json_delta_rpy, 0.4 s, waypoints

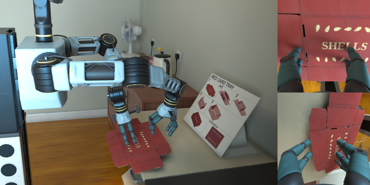R 517 -63 96, -20 18 -96, -98 0 20, 65, tips 19 -41 131, 19 40 131, -19 40 131, -19 -40 131. L 398 68 17, 23 0 -97, -1 -100 0, 112, tips 19 67 131, 19 -66 131, -19 -67 131, -19 67 130. Base. Camera 121 -1181 658, 24 92 -31, 97 -25 3

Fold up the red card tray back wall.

{"right": {"position": {"x": 1.9, "y": 2.6, "z": -3.2}, "rotation": {"roll": -0.2, "pitch": 0.5, "yaw": 0.0}, "thumb": {"thumb_x": 0.0, "thumb_y": -0.2, "thumb_z": 0.0}, "index": {"index_x": 0.0, "index_y": 0.4, "index_z": -0.2}, "middle": {"middle_x": 0.0, "middle_y": 0.4, "middle_z": -0.2}, "ring": {"ring_x": 0.0, "ring_y": -0.4, "ring_z": -0.2}}, "left": {"position": {"x": -1.6, "y": 1.9, "z": -5.2}, "rotation": {"roll": -0.3, "pitch": -1.5, "yaw": 0.5}, "thumb": {"thumb_x": -1.2, "thumb_y": -1.8, "thumb_z": 0.6}, "index": {"index_x": 0.0, "index_y": -0.1, "index_z": 0.0}, "middle": {"middle_x": 0.0, "middle_y": 10.0, "middle_z": 3.2}, "ring": {"ring_x": 0.0, "ring_y": -12.0, "ring_z": 4.0}}, "base": {"forward": -0.1, "left": 0.2, "turn_left": 0.0}}
